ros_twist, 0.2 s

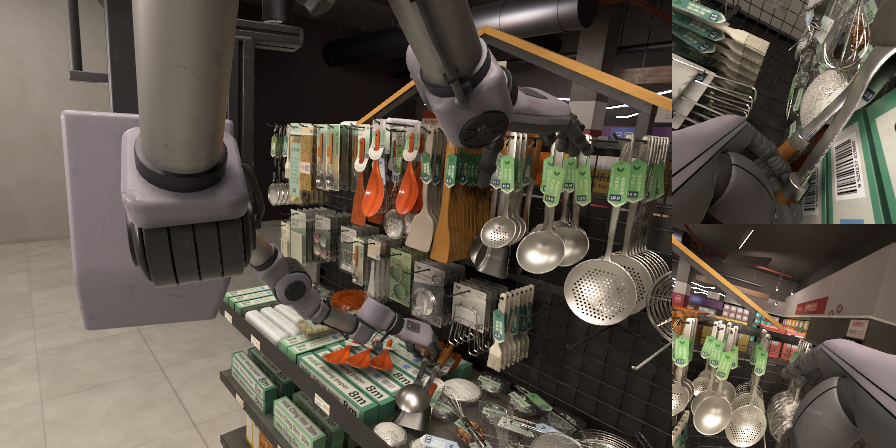R 467 -173 688, 48 41 -78, 87 -10 48, 96, tips 15 -12 123, 26 105 124, 5 106 125, -16 106 122, -40 102 103. L 691 341 76, 50 21 -84, -71 65 -26, 15, tips 15 -31 124, 22 -60 125, 5 -62 125, -12 -56 122, -30 -57 109. Base. Camera 36 -646 709, 33 92 -21, 95 -32 5

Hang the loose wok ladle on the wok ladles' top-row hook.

right_twist: {linear: {x: 0.000, y: 0.000, z: 0.000}, angular: {x: 0.00, y: 0.00, z: 0.00}}
right_gripper: {position: 0.096}
right_thumb: {thumb_x: 0.000, thumb_y: 0.000, thumb_z: 0.000}
right_index: {index_x: 0.000, index_y: 0.000, index_z: 0.000}
right_middle: {middle_x: 0.000, middle_y: 0.000, middle_z: 0.000}
right_ring: {ring_x: 0.000, ring_y: 0.000, ring_z: 0.000}
right_little: {little_x: 0.000, little_y: 0.000, little_z: 0.000}
left_twist: {linear: {x: -0.001, y: 0.000, z: 0.014}, angular: {x: 0.00, y: 0.00, z: 0.00}}
left_gripper: {position: 0.000}
left_thumb: {thumb_x: 0.004, thumb_y: -0.018, thumb_z: -0.012}
left_index: {index_x: -0.005, index_y: 0.021, index_z: -0.009}
left_middle: {middle_x: 0.000, middle_y: 0.020, middle_z: -0.002}
left_ring: {ring_x: -0.003, ring_y: 0.022, ring_z: -0.009}
left_little: {little_x: 0.000, little_y: 0.000, little_z: 0.000}
cmd_vel: {linear: {x: 0.000, y: 0.000}, angular: {z: 0.00}}
